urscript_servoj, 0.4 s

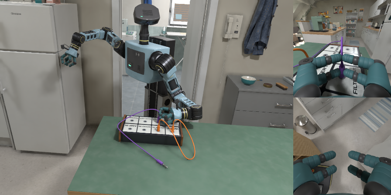R joints 40 107 -33 127 93 -58 113, 448 -373 1070, 54 8 -84, 14 -99 0, 24, tips 19 -20 109, 19 20 109, -19 20 109, -19 -20 109. L joints -33 -10 71 122 113 -95 10, 243 383 956, 86 -50 -10, -50 -86 0, 0, tips 19 7 106, 19 -7 107, -19 -11 107, -19 10 106. Torso joints 699. Base. Camera 943 1149 1534, -58 -71 -41, -79 62 5
servoj([0.7058, 1.8661, -0.5743, 2.2220, 1.6292, -1.0121, 1.9681]) # right
rq_move(201) # right
set_thumb([0.019, -0.020, 0.109]) # right
set_index([0.019, 0.020, 0.109]) # right
set_middle([-0.019, 0.020, 0.109]) # right
set_ring([-0.019, -0.020, 0.109]) # right
servoj([-0.5704, -0.1681, 1.2364, 2.1208, 1.9746, -1.6506, 0.1686]) # left
rq_move(255) # left
set_thumb([0.019, 0.007, 0.106]) # left
set_index([0.019, -0.007, 0.107]) # left
set_middle([-0.019, -0.011, 0.107]) # left
set_ring([-0.019, 0.010, 0.106]) # left
set_torso([0.699])
set_base([0.000, 0.000, 0.0000])

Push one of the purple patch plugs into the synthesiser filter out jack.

servoj([0.7058, 1.8676, -0.5763, 2.2233, 1.6287, -1.0097, 1.9685]) # right
rq_move(200) # right
set_thumb([0.019, -0.020, 0.110]) # right
set_ring([-0.019, -0.020, 0.110]) # right
servoj([-0.5679, -0.1678, 1.2339, 2.1203, 1.9728, -1.6500, 0.1665]) # left
rq_move(199) # left
set_thumb([0.019, 0.020, 0.109]) # left
set_index([0.019, -0.020, 0.109]) # left
set_middle([-0.019, -0.020, 0.109]) # left
set_ring([-0.019, 0.021, 0.109]) # left
set_base([0.000, 0.000, -0.0001])
